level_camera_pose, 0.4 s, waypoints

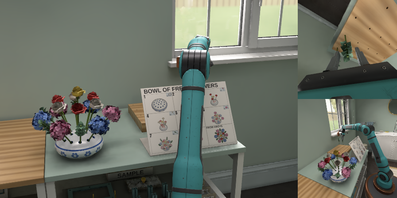R 247 473 1820, -17 98 10, -49 0 -87, 47. Base. Camera 1423, 0 30 95, 100 1 0
R562618705483598510451500413047 B500500500

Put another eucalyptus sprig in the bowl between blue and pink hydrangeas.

R562618705483598509451499413020
